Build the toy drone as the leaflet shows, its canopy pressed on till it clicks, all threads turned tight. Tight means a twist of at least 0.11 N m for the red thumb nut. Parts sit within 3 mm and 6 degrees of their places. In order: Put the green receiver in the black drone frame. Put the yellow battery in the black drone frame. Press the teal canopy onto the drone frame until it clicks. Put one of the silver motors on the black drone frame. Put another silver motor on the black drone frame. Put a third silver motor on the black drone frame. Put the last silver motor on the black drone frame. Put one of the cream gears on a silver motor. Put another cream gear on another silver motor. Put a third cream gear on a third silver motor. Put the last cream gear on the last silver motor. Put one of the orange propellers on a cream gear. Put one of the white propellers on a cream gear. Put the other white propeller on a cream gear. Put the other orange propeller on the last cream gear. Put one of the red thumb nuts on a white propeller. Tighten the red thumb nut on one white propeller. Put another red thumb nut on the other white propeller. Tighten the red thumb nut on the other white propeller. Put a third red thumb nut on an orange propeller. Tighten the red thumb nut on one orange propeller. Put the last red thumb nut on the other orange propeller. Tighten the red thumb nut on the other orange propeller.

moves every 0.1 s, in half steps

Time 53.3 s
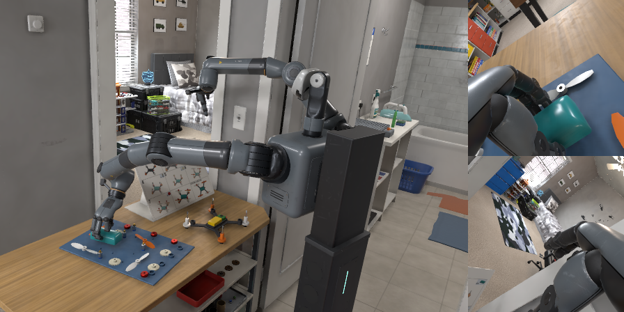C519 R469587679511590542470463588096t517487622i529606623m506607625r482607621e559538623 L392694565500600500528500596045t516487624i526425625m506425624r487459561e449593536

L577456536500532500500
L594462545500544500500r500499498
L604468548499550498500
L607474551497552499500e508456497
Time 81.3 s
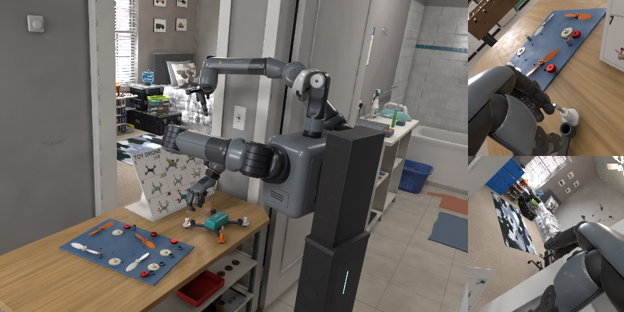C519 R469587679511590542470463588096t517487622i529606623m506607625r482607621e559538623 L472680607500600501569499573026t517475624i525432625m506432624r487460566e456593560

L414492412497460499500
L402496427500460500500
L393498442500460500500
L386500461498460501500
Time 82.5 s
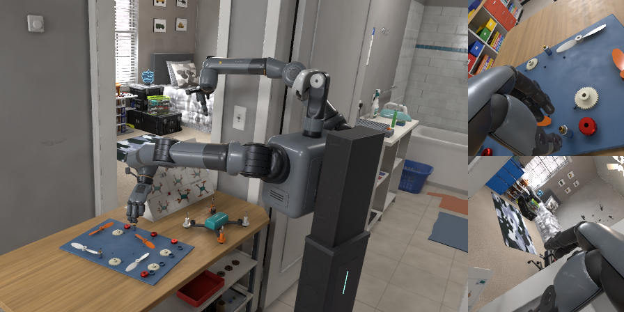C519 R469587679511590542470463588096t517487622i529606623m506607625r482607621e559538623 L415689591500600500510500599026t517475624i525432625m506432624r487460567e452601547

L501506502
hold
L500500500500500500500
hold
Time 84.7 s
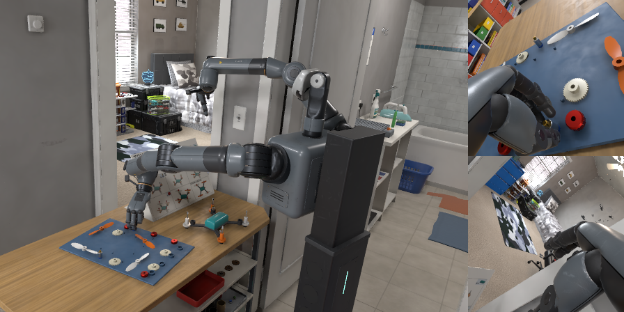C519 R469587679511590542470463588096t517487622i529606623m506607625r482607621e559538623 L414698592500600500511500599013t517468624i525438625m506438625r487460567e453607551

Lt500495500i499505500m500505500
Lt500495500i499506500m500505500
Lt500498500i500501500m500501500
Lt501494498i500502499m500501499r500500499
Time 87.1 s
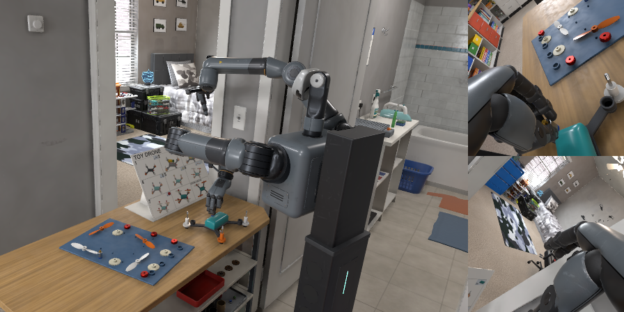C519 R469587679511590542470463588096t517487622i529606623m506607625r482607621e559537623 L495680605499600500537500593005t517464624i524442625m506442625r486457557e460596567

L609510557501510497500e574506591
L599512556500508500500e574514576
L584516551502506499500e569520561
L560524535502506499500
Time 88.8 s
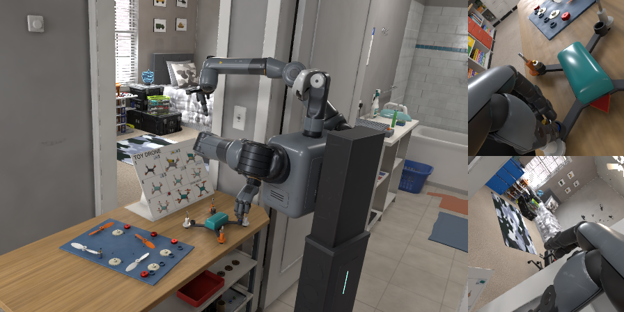C519 R469587679511590542470463588096t517487622i529606623m506607625r482607621e559538623 L522690618500600500544500590005t517464624i524442625m506442625r486457557e481604587

L500508500
L499508503
L499508503
L500508500
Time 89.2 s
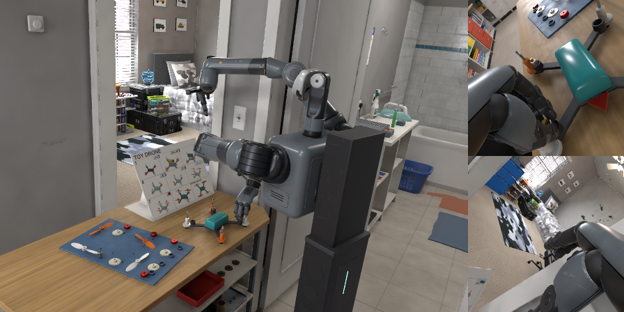C519 R469587679511590542470463588096t517487622i529606623m506607625r482607621e559538623 L521692618500600500544500590005t517464624i524442625m506442625r486457557e482606587

L500506500
hold
hold
L501506502502498499500t502492498i500505499m500503499
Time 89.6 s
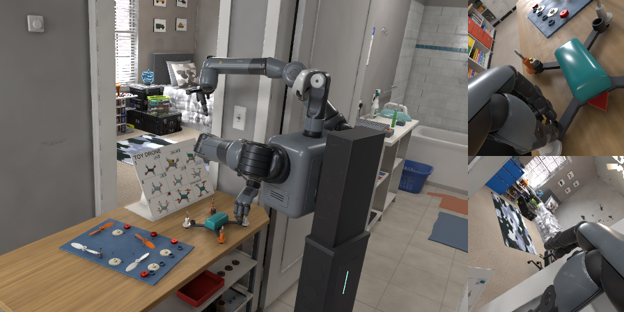C519 R469587679511590542470463588096t517487622i529606623m506607625r482607621e559538623 L521693618500600500544500590005t517464624i524442625m506443624r486457557e482606587

Lt501497499i500502499m500501499
L501504502500500500500t500501500i500499500m500499500
Li500499500
L503500501t500501500i500498500m500498501
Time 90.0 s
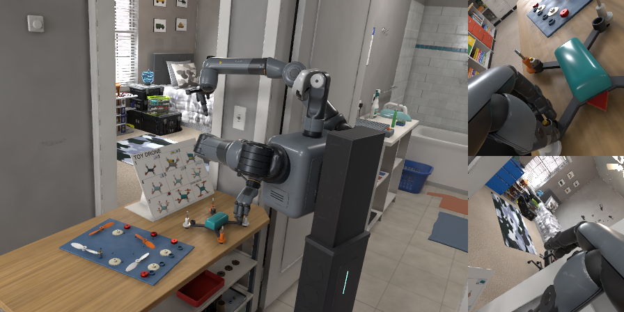C519 R469587679511590542470463588096t517487622i529606623m506607625r482607621e559538623 L521693618500600500543500590008t517466624i525441625m506442623r486457557e482606587

L502494499t500502500i500497500m500497501
L499476498t500505500i501494500m500493501r500501502
L491462494t500509499i501491499m500490500r500501505
L465462477t500507500i501493500m500493500r500501505
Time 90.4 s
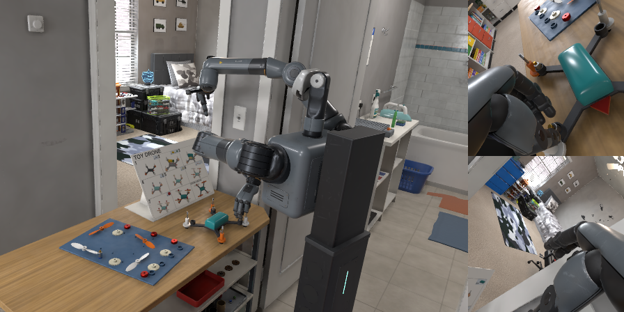C519 R469587679511590542470463588096t517487622i529606623m506607625r482607621e559538623 L521688618500600500543500590018t517470624i525435625m506436624r487458559e480603586

L434470459t500504500i500497500r500501506
L411476445r500501505
L400484438r500501504
L395488434
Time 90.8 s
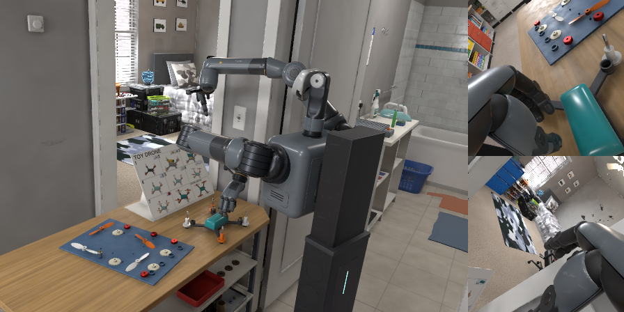C519 R469587679511590542470463588096t517487622i529606623m506607625r482607621e559538623 L503683607500600501544499590026t517475624i525432625m506432624r487460565e465595573

L395490434r500500501
L395492434r500500501
L395494434
L394496432
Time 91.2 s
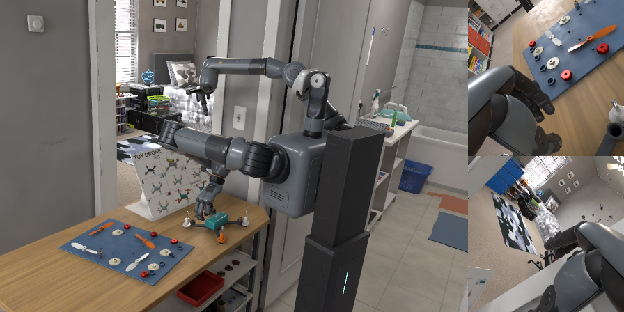C519 R469587679511590542470463588096t517487622i529606623m506607625r482607621e559538623 L480681592500600501543499590026t517475624i525432625m506432624r487460567e453588553

L394496432
L395498434
L395498434498500501500
L394500432
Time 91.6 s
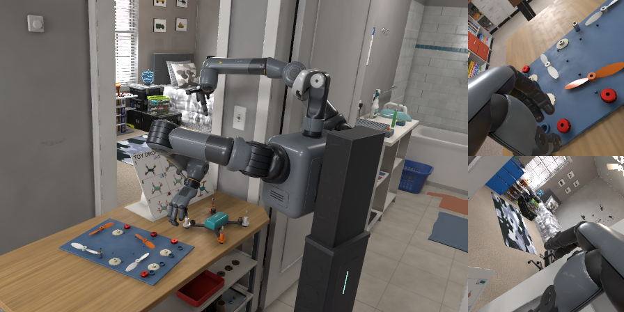C519 R469587679511590542470463588096t517487622i529606623m506607625r482607621e559538623 L457681577501600501543499590026t517475624i525432625m506432624r487460567e449583532

L394500432
L395502434498500501500e506484437
L396502433
L396504433
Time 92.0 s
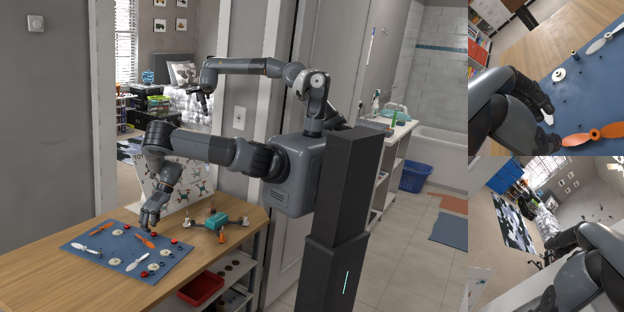C519 R469587679511590542470463588096t517487622i529606623m506607625r482607621e559538623 L433682563501600501543499590026t517475624i525432625m506432624r487460567e450580517

L396506433
L395508434499502503500
L397510435
L410514443
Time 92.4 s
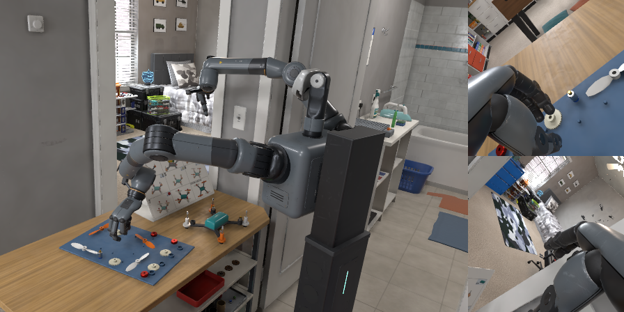C519 R469587679511590542470463588096t517487622i529606623m506607625r482607621e559538623 L410684548501600500544499590026t517475624i525432625m506432624r487460567e452581509

L426518454
L451524472
L474528485e493512516
L492518495498500501500
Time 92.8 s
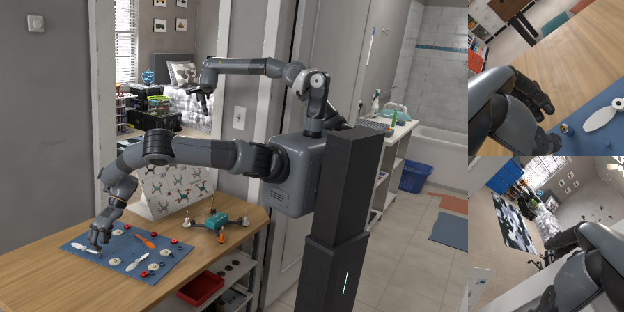C519 R469587679511590542470463588096t517487622i529606623m506607625r482607621e559538623 L398689540501600500544499590026t517475624i525432625m506432624r487460567e451584510

hold
hold
hold
L497508502
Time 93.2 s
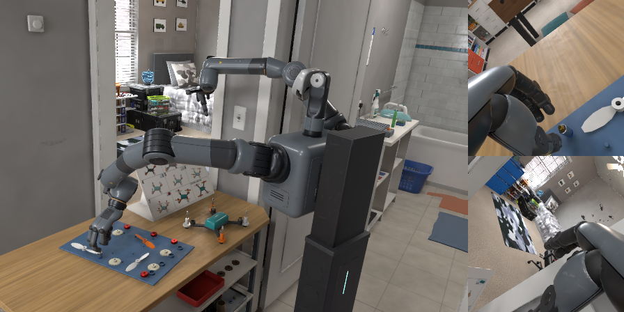C519 R469587679511590542470463588096t517487622i529606623m506607625r482607621e559538623 L399690540500600500544500590026t517475624i525432625m506432624r487460567e451584510

L493516504501500502500
L494520506
L495520503
L498520501
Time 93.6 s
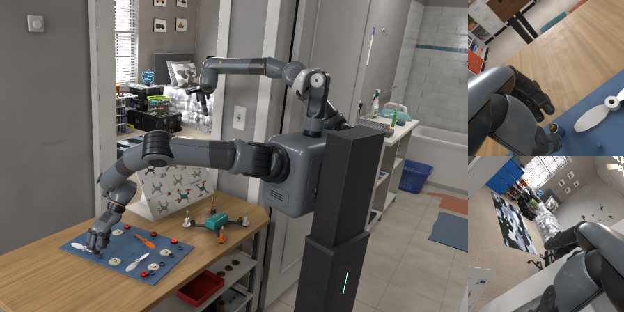C519 R469587679511590542470463588096t517487622i529606623m506607625r482607621e559538623 L397694541500600500544500590026t517475624i525432625m506432624r487460567e450587513

L501516502
L500512500
L500508500
hold
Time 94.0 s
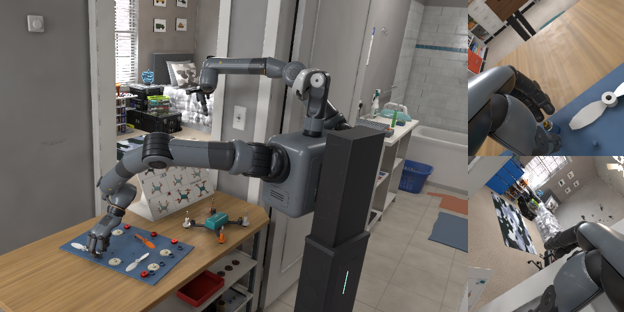C519 R469587679511590542470463588096t517487622i529606623m506607625r482607621e559538623 L397697541500600500544500590026t517475624i525432625m506432624r487460567e450589514

hold
L500500500
hold
Lt500496500i500504500m500502500
Lt500494500i499506500m500505500
Lt500494500i499506500
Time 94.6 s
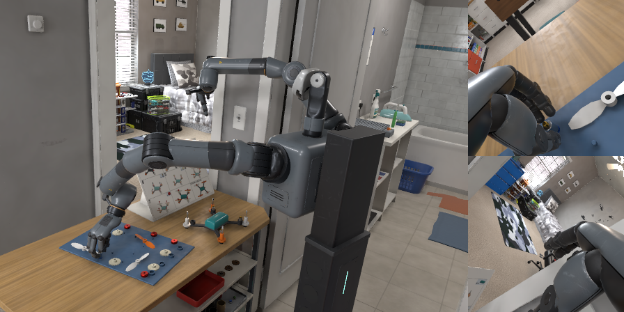C519 R469587679511590542470463588096t517487622i529606623m506607625r482607621e559538623 L397697541500600500544500590018t517470624i525436625m506435624r487460567e450589514

Lt500495500i499506500m500505500
Lt500495500i499506500m500505500
Lt500495500i499506500m500505500
Lt500495500i499507500m500505500
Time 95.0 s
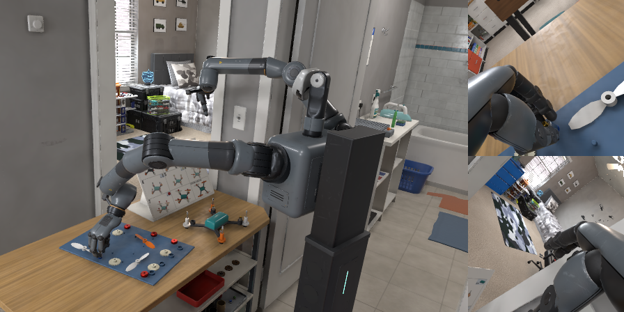C519 R469587679511590542470463588096t517487622i529606623m506607625r482607621e559538623 L397697541500600500544500590008t517466624i524443625m506441625r487460567e450589514

Lt500499499i500502499m500501500
Lt501495498i500503498m500501499r500500499
Lt501490497i500504498m500503498r500500497
L502498499t501488496i500505498m500505497
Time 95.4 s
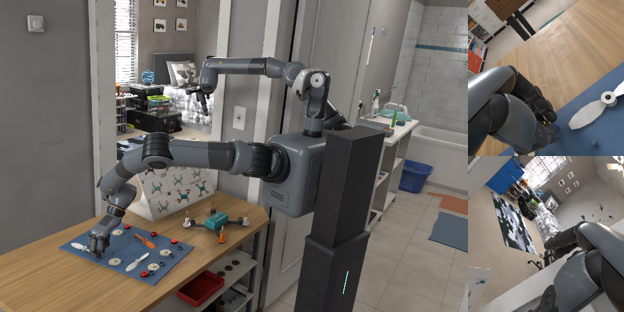C519 R469587679511590542470463588096t517487622i529606623m506607625r482607621e559538623 L397697541500600500544500590005t517464623i524444625m506441625r487460565e450589514

L502482499m500505498r500500497
L504464502t501490497i500505498r500500497
L516448514500496500500r500500497
L531438527500492500500r500500497
